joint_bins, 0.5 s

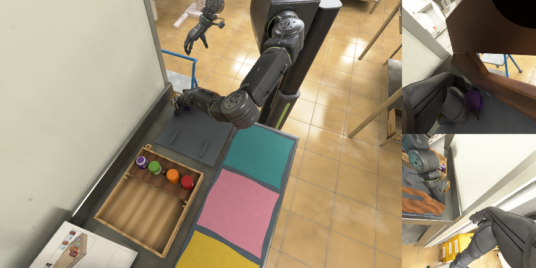R joints 138 12 -139 140 45 -43 124, 378 -29 222, 0 0 -100, 92 39 0, 81, tips 13 -10 103, 18 89 104, 3 90 105, -11 90 102, -24 88 86. L joints 71 55 -110 107 58 -24 19, 447 153 21, -5 -4 -100, -64 77 0, 38, tips 13 -16 104, 20 -67 105, 6 -67 105, -8 -34 51, -17 -33 46. Torso joints 843. Base. Camera 381 839 857, 0 -53 -85, -100 5 -3

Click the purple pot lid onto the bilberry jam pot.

128 128 128 128 128 128 128 255 128 128 128 128 128 128 128 128 128 128 128 128 128 128 128 128 128 128 128 128 128 128 73 129 125 127 128 128 128 128 128 128 128 127 125 128 127 126 128 128 128 128
